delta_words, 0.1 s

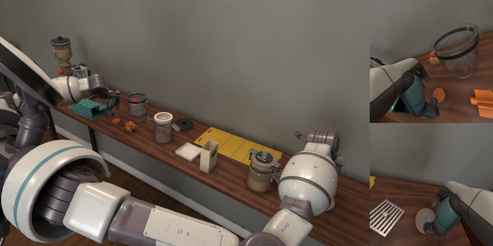R 540 721 760, -4 100 3, 93 3 37, 35, tips 22 20 153, 22 96 154, 9 54 93. L -391 770 1337, 0 100 0, -10 0 -99, 34, tips 24 -21 139, 23 -95 141, 8 -54 93. Base. Camera 834, 1 53 85, 100 -2 0

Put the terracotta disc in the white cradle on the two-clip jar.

R right 18 down 23 near 8 tipnear 2 cw 2 tipright 2 open 1t500500500i500500500m501500500 L left 2 down 27 away 1 tipaway 0 open 1t500500500i500500500m500500500 B500500500
